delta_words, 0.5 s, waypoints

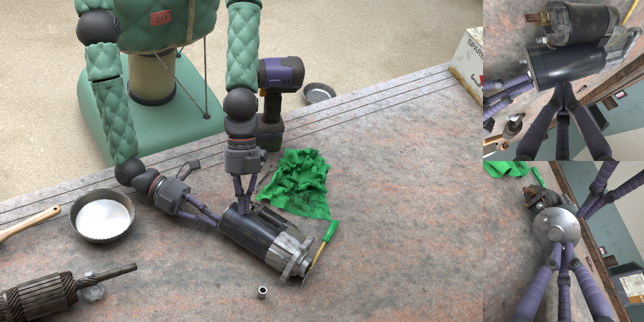R 62 1157 843, 88 9 -46, 9 -100 -3, 8. L 123 1101 837, 11 80 -59, 99 -16 -4, 2. Camera 1648, 8 74 67, 99 -11 0

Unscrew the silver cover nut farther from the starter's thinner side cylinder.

R right 0 tipnear 38 ccw 4 tipleft 20 open 15 L left 1 down 8 away 2 tipaway 0 close 2
